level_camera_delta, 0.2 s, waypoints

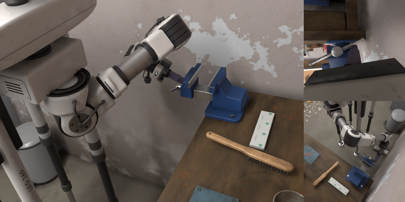R 62 668 1037, 84 45 -30, 25 17 95, 0. Camera 714, -6 59 81, 100 10 0

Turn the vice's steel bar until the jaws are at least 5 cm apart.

R461528430499499501501
